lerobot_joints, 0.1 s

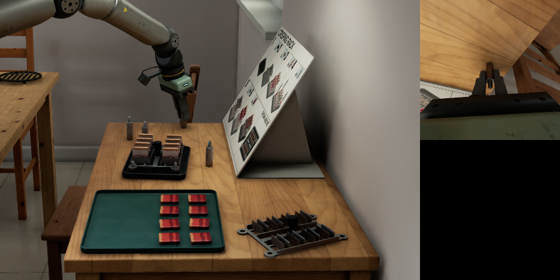R joints -31 68 19 54 -26 46 22, 632 467 39, 24 14 -96, -50 87 0, 15. Torso joints 582. Base. Camera 600 -1338 564, 6 95 -31, 100 -5 2
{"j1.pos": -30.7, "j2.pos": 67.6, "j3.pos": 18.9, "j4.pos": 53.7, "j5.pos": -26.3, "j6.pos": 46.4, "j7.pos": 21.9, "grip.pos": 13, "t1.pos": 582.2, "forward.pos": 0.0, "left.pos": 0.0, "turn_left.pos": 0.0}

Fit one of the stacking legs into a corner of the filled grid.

{"j1.pos": -30.8, "j2.pos": 67.0, "j3.pos": 18.7, "j4.pos": 54.1, "j5.pos": -26.2, "j6.pos": 46.5, "j7.pos": 22.4, "grip.pos": 0, "t1.pos": 582.3, "forward.pos": 0.2, "left.pos": 0.0, "turn_left.pos": 0.0}
